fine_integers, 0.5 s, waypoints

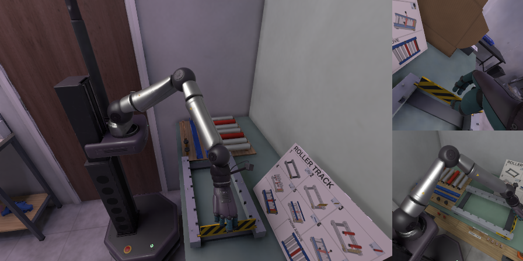R 468 -479 117, 2 -5 -100, -5 -100 4, 18, tips 14 30 125, 24 63 125, 6 63 125, -10 41 65, -21 38 59. Base. Camera 325 -833 745, 9 83 -55, 99 -13 -3
46831,-47862,11691,30956,-692,263,1797,1447,3016,12452,2352,6301,12510,594,6324,12504,-976,4108,6516,-2144,3823,5890,0,0,0

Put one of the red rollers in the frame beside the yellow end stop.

49001,-38375,16893,30446,5061,375,4187,1547,1816,12452,2352,7502,12510,594,7524,12504,-976,4015,6604,-2131,3876,5943,-10,8,-1
